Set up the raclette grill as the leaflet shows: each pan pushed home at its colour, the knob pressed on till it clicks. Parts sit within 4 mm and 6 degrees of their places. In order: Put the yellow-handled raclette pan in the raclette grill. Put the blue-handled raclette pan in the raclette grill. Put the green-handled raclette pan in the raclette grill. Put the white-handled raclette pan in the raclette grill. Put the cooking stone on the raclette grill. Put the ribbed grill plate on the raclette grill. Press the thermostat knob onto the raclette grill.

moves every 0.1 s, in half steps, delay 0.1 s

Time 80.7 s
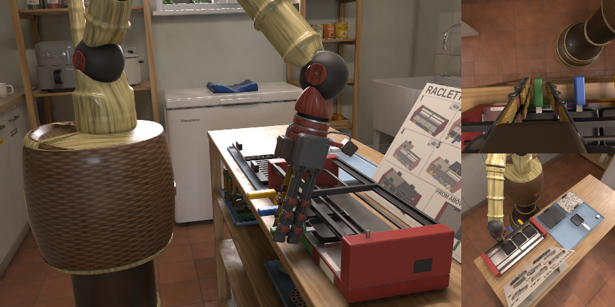C515 R522582431475597494481501598036e475447489

R507374514500476500504
R516388533500464500500
R522418555502454502500
R527458574502450502500
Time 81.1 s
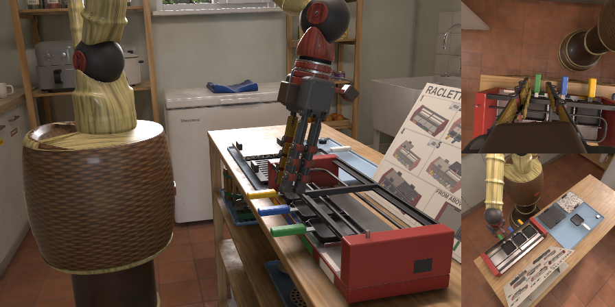C515 R525560434477597490465502594036e470437496

R529484580500450502500
R528500586500450502500
R530504588500450500500
R530506588502450500500
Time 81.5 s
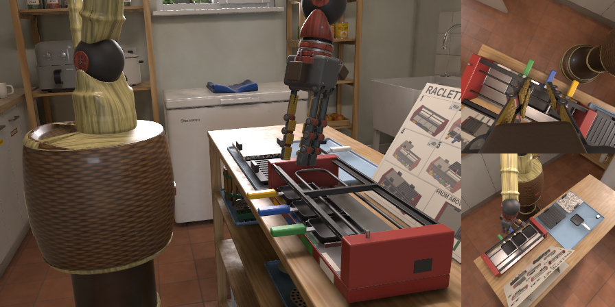C515 R531556450481596482434501575040e468431507

R530506588502450500500
R530506588502450500500
R530506590502450498500
R530506590502450498500
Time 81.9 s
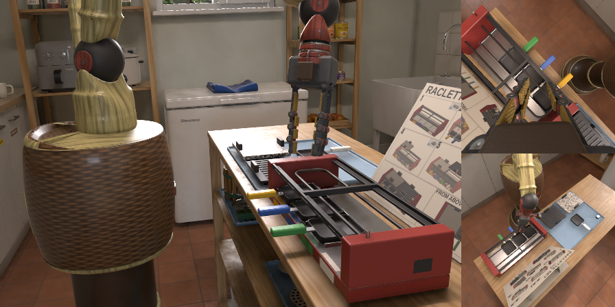C515 R539558471489596476409500541040e468428520

R530506588502450500500
R530506588502450500500
R530506588502450500500
R530506588502450500500
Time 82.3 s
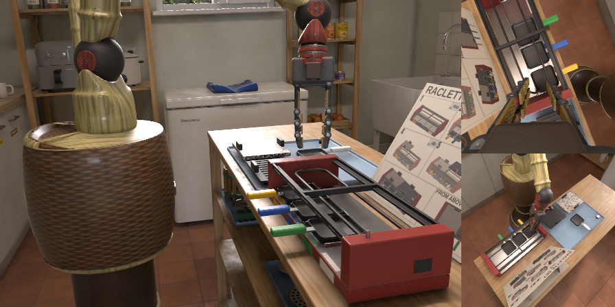C515 R545560487497597474401500510040e467427526

R530506590502450500500
R530506590502450500500
R532506590502450498500
R532506588502450498500
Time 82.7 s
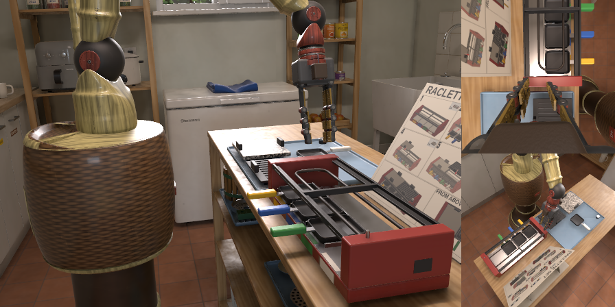C515 R553562508507597475405499469040e468427535

R530506588502450500500
R530506588502448500500
R532506588502448500500
R532506588502450498500
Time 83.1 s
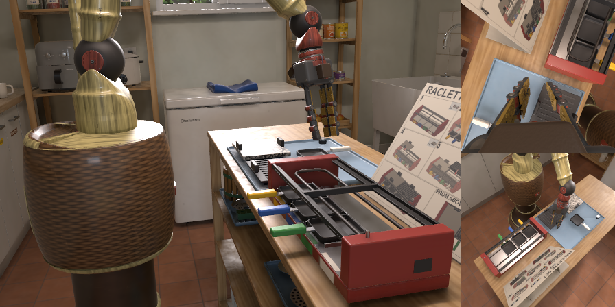C515 R560564527516597480423499436040e470428541

R532504588502450498500
R532504588502450500500
R532506588502450500500
R532508588502450500500
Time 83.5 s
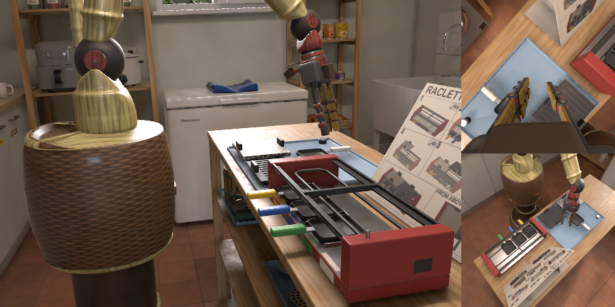C515 R566565544521597486447499415040e473429545

R532506588502450500500
R532506588502448500500
R530508588502448500500
R532512588502450498500
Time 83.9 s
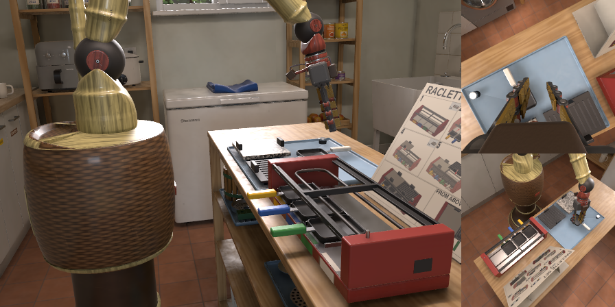C515 R573568563524597494481499402040e477432551

R534514582502452498500
R528524564502462500500
R521528543504476500500
R513522521504488500500
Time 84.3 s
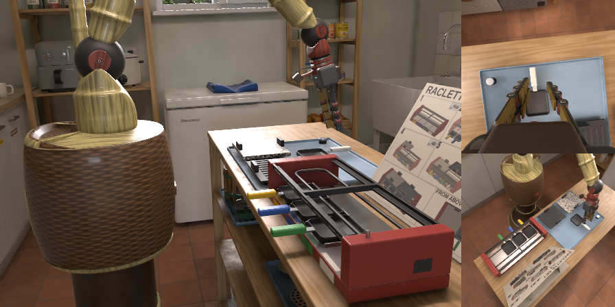C515 R580572580525597502514499401040e484437557

R506512504
R502502498502498498500
hold
hold
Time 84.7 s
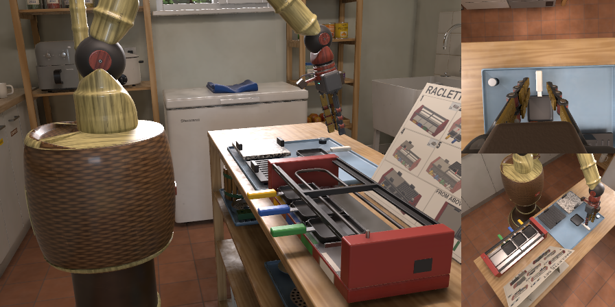C515 R582576583525597505520500402040e486440559

hold
hold
hold
R500496496
R500496494
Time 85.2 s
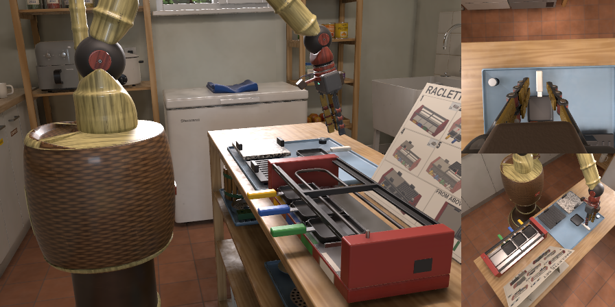C515 R582576583525597505520500402040e486440558

R499498492
hold
hold
hold
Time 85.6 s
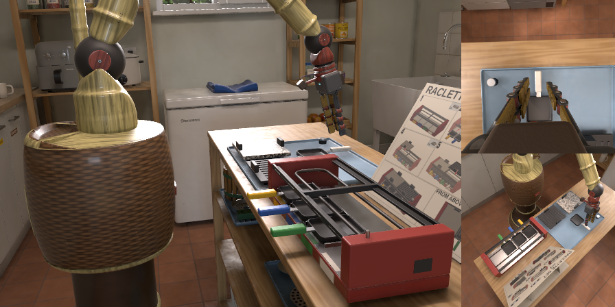C515 R582576582525597505520500402040e487441558

R504520500
R512544499
R514560499
R518556501500502500500
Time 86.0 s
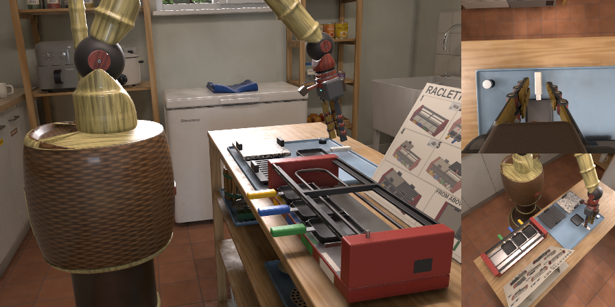C515 R585584582525597505520500402040e491446559

R512550499
R508538499
R502518498
R500502498
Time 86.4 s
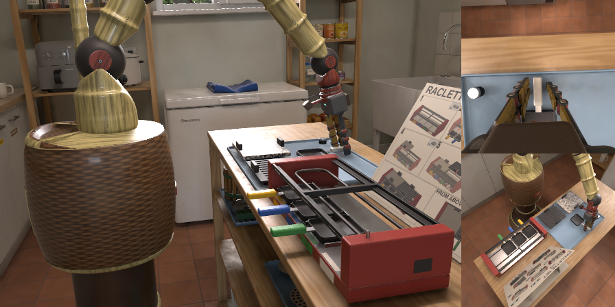C515 R587592583524597505519500402040e496452560

hold
R500502498500500500460
hold
hold
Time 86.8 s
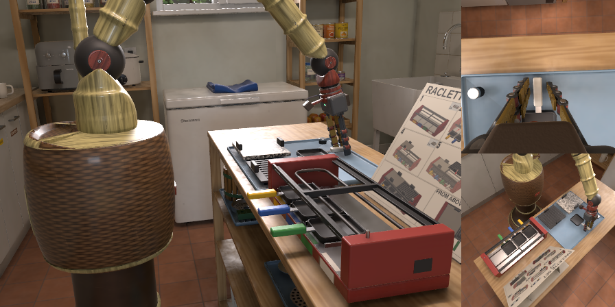C515 R587592583524597505520500402040e496452560

hold
R498500498498500498500
hold
hold
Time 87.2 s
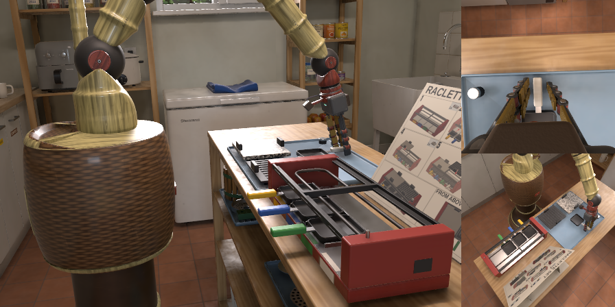C515 R587592583525597505520500402040e496452560

hold
hold
hold
hold
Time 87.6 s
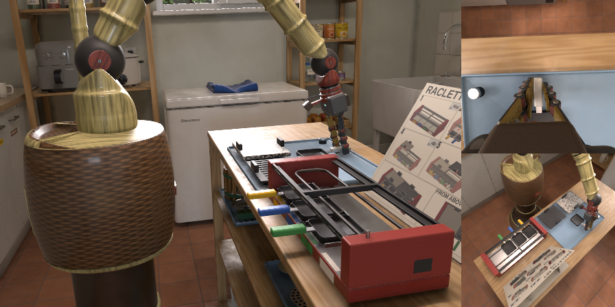C515 R587592583524597505520500402020e496452560

hold
hold
hold
R498462496500502500500
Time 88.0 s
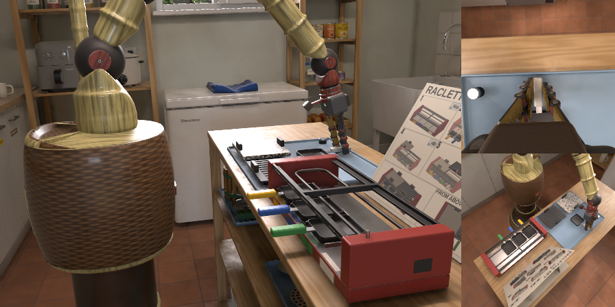C515 R587592583525597505519500402019e496452560

R495424490500508500500
R488392469500522498500
R472396442500538500500
R465416422500548500500
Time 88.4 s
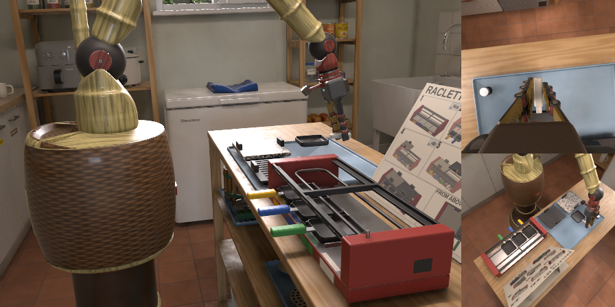C515 R585578579526597502509500400019e490444558

R462442410500552502500
R462464404498554502500
R459472402498554502500
R455480403498554502500
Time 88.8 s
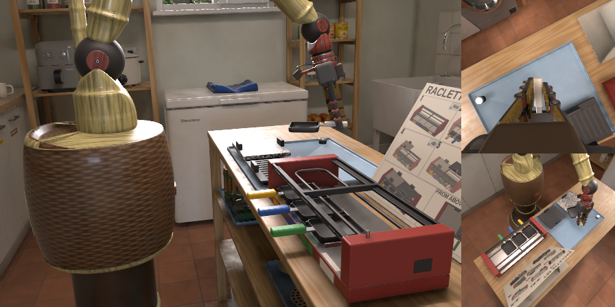C515 R577567561525597493472500404019e480434552

R455482401498552502500
R455486399500552502500
R455488399500554500500
R453488399498554500500
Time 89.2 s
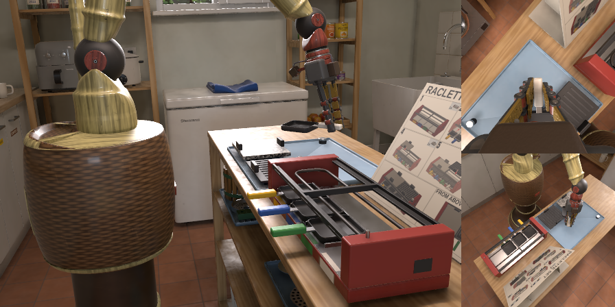C515 R567564538520597484435501424019e473429543

R453488399498552502500
R455486401498552502500
R453488401498554502500
R455488401498554500500
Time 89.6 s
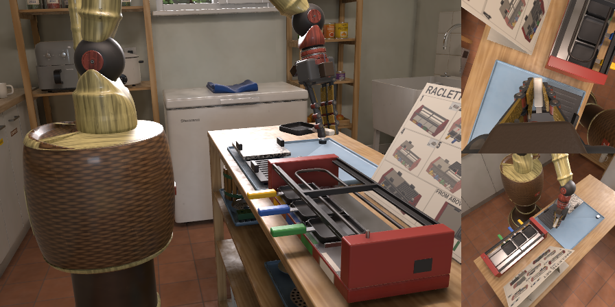C515 R559562520513597478414500450019e470427538

R453488401500552500500
R453488401500552500500
R453486401498552500500
R455486401498552502500
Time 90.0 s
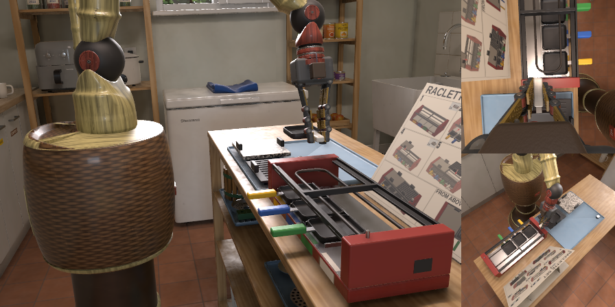C515 R549561499504597476401500486019e467426531

R455486403498554502500
R455488403498554500500
R453488403498552500500
R453488403498552500500
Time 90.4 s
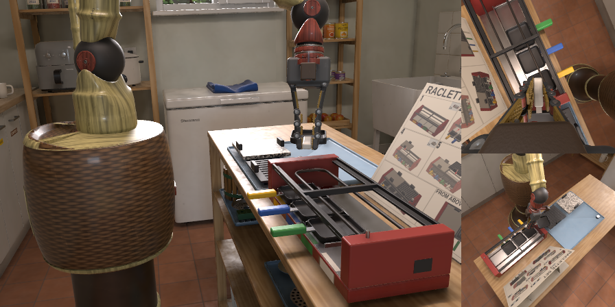C515 R539559476493597476404500528019e465426521

R453486403500552500500
R454488405500552500500
R456486405498552500500
R454488405498552502500
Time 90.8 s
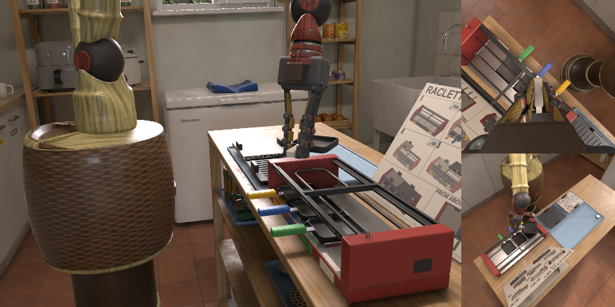C515 R529557456484597481421500562019e465428511

R456488405498552500500
R454490405498552500500
R454492405498552500500
R456496405498552500500
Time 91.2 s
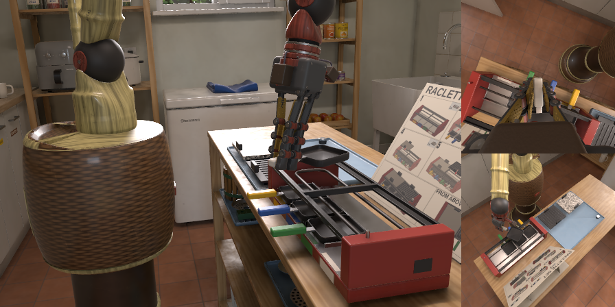C515 R521556438479597487446499584019e465431502

R456502409500550500500
R463508426500540500500
R472512448498528500500
R484512473496516500500
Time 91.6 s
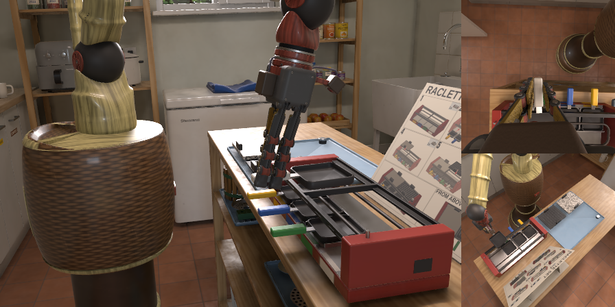C515 R512558419475597496478499598019e465438487

R493508490
R498502498498502500500
hold
hold
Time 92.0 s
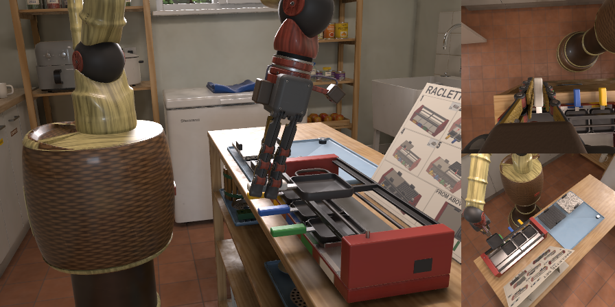C515 R512560418474597495482500598019e466439486

hold
hold
R496496502500500498500
hold
hold
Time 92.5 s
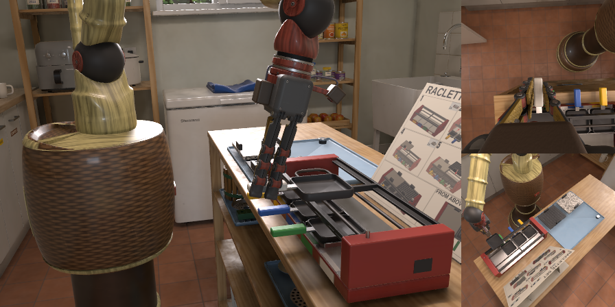C515 R512560417475597495482500598019e465439486

R498496502
hold
R498496504
R496496506
hold
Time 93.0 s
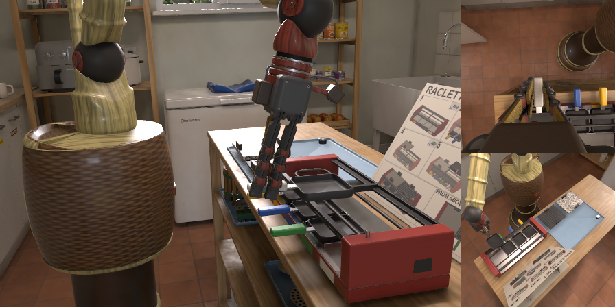C515 R512560418475597495482500598019e466439486

hold
hold
R472500476
R447508449
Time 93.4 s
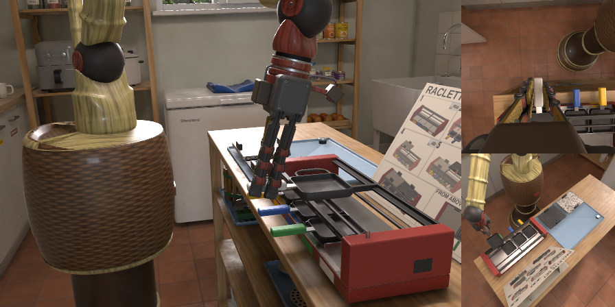C515 R511560418475597495482500598019e465439486

R431526432
R435546434
R461576454500498500500
R493592478
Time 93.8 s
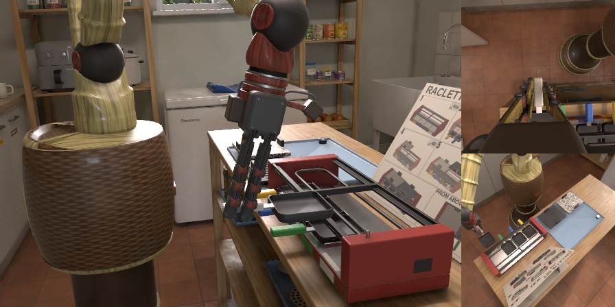C515 R498567404475597496482499598019e462445476

R532578502
R561546514
R580520521
R582510521
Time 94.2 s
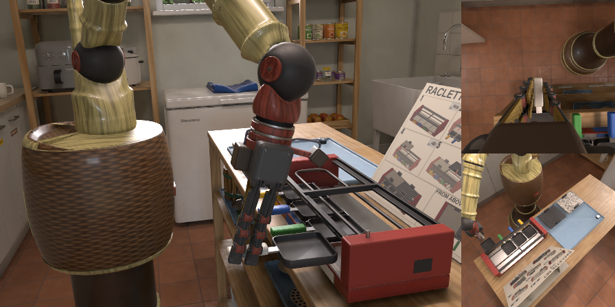C515 R504581404475597496481499598019e468453473

R573504517
R559502514
R539500509
R520498507
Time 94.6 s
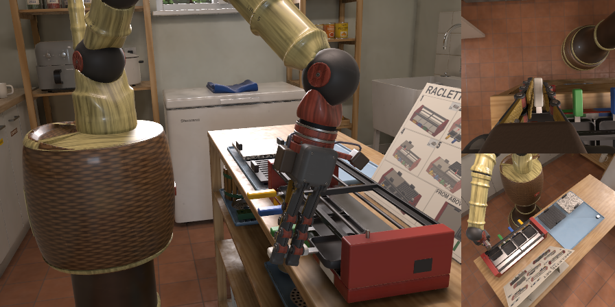C515 R521584407475597496481499598019e477460474

R506496506
hold
hold
hold
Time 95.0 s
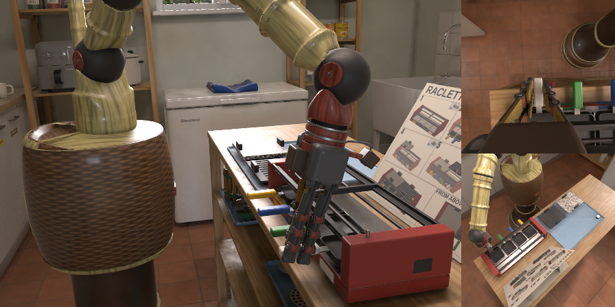C515 R523584408475597496481500598019e478460474

hold
R510502503498500502500
R520508505
R516510505
R506504502
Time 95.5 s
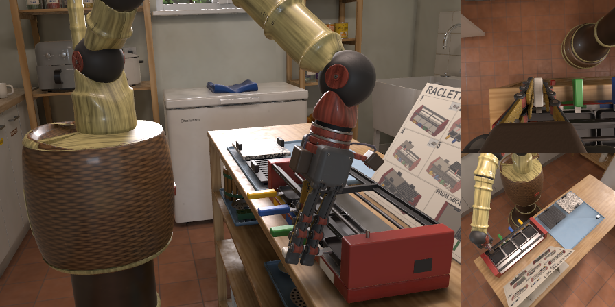C515 R526586408474596495481500598019e481463474

hold
hold
R498496502
hold
hold
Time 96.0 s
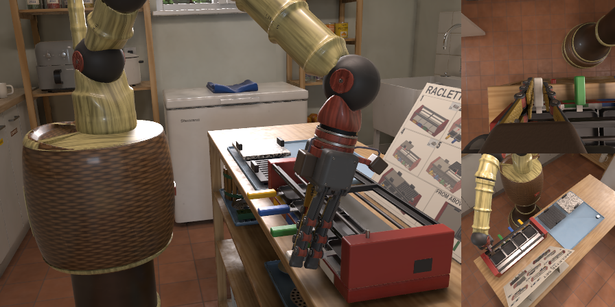C515 R526586408474596495481500598019e481463474

hold
R498496502500500500517
hold
hold
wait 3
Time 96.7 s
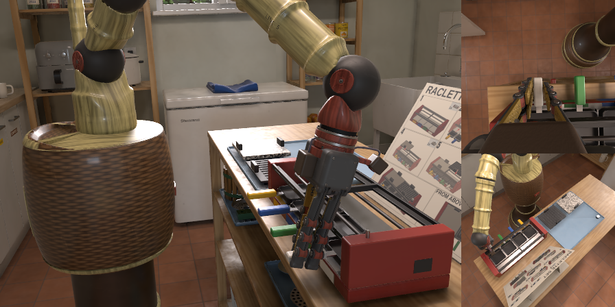C515 R527586408474596495481500598026e481463474

hold
hold
hold
hold
R500460502
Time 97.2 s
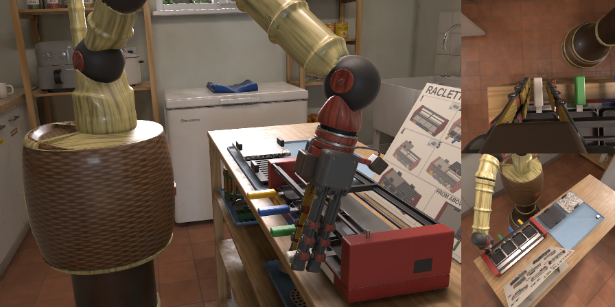C515 R526586408474596495481500598036e481463474

R502422502500498500500
R504392504498496500500
R503390512500492500497
R506394530500486500500
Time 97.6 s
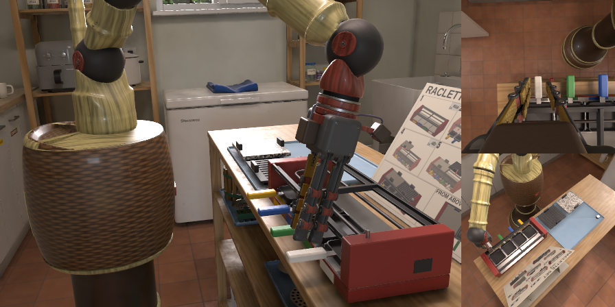C515 R528568409474596494478501597036e477453479

R506408556500480502500
R506444586498478502500
R503476604498476502500
R502498614498474504500
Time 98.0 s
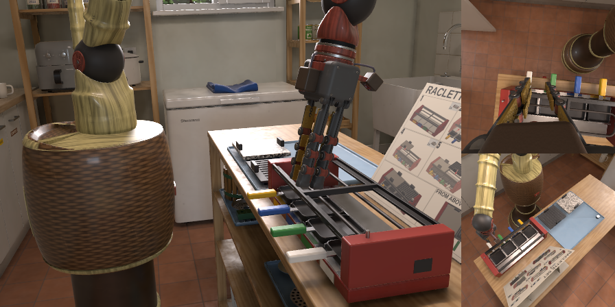C515 R529556422475596489465502594033e474443488

R501502612500474502500
R501506612500476502500
R499508612500476502500
R502508614500476502500
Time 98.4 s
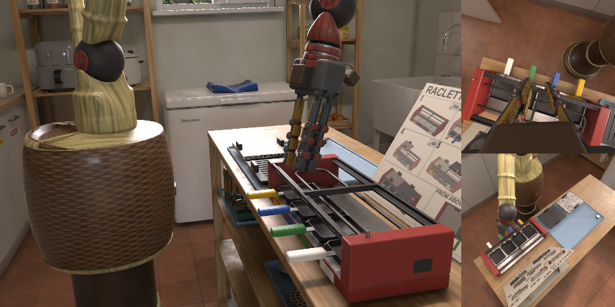C515 R530557445476596483448502585033e471434502

R502506614500476502500
R502504614498476500500
R502506614500474500500
R502506614500474502500
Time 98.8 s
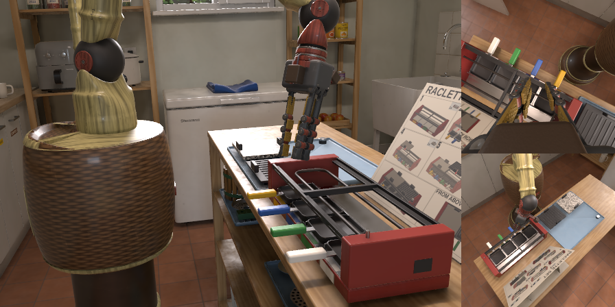C515 R531559472479595476431503573033e468429519

R501508612500476502500
R501508612500476502500
R501506612500476500500
R502506614500476500500
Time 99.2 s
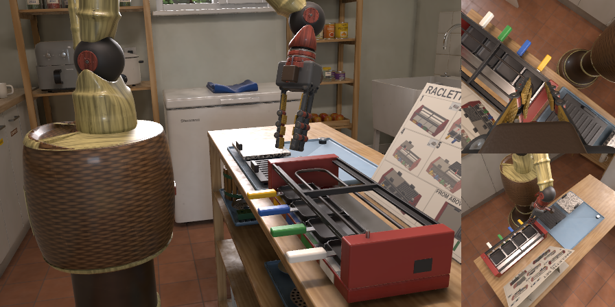C515 R532562496483594471419503559033e466427530

R502506614500476502500
R502508614500476502500
R504508614500474502500
R503508612500474502500
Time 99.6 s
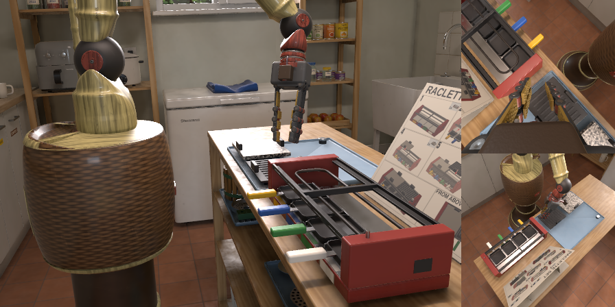C515 R533564520488594467410503543033e465426541

R503506612500476500500
R503506612500476500500
R501506612500476502500
R503508612500476502500
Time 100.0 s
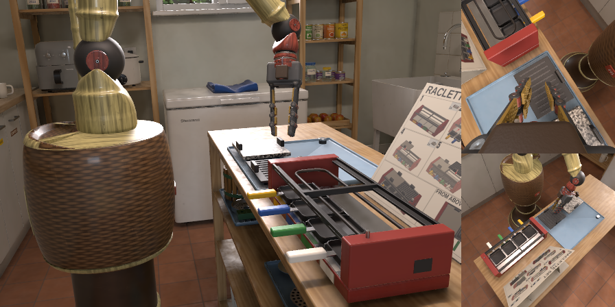C515 R534565544493593463403503525033e466428552

R505508612502476502500
R505508612502474502500
R503508612500474502500
R503506612500476500500
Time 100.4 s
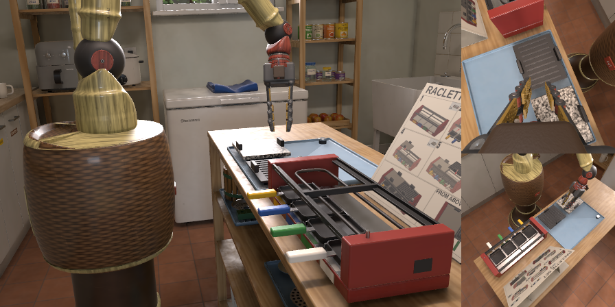C515 R535568568499592461400502507033e467431563

R503506612500476502500
R505506610500474502500
R505508606500476502500
R503506580502482500500
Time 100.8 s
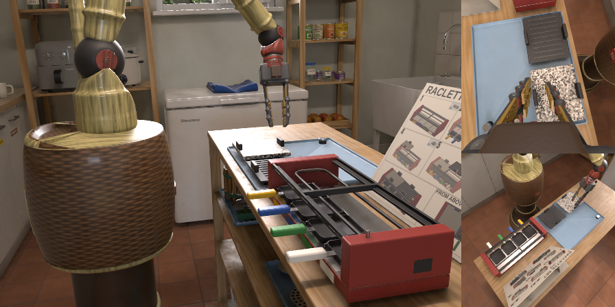C515 R536570591505592460401500489033e468435575

R501502552502488500500
R502498534502492500500
R500498528502494500500
R501498518502496500500
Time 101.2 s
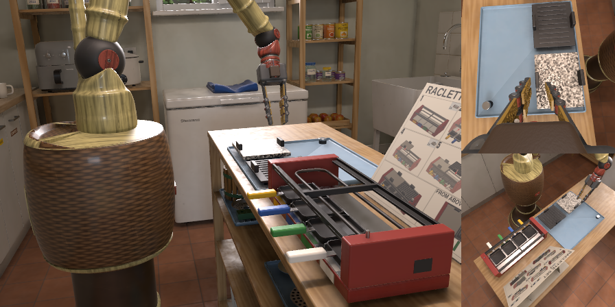C515 R537570601508592461402500482033e468437580

R500498506
hold
R498498498
hold
hold
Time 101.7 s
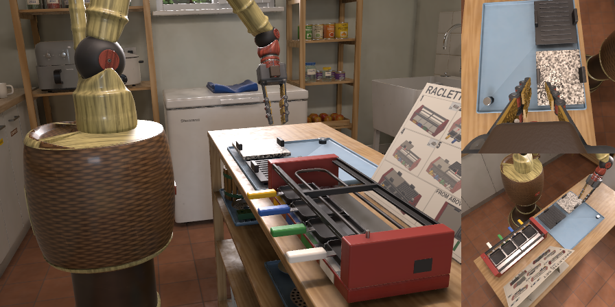C515 R537571602508592461402500481033e468437581

hold
hold
R500496494
R497496492
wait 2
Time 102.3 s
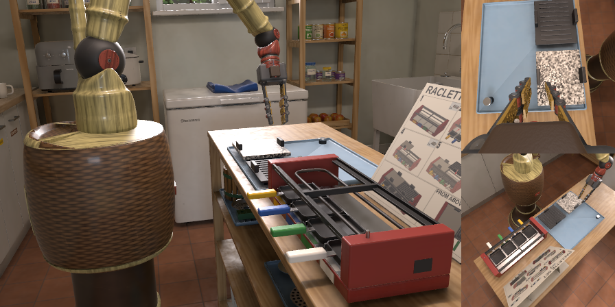C515 R537571602508592461402500481033e468437580

R500496498
R500500498
R501516488
R503538478
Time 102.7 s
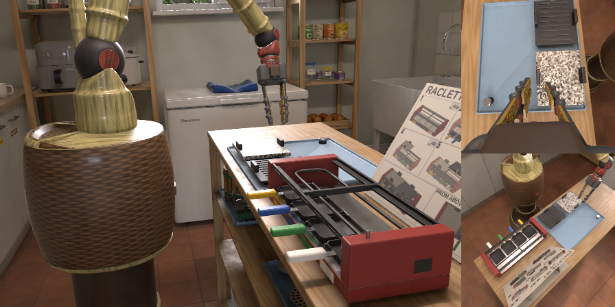C515 R537571602508592461402500481033e468437580

R502552470500500502500
R504554472
R502546476
R501538480
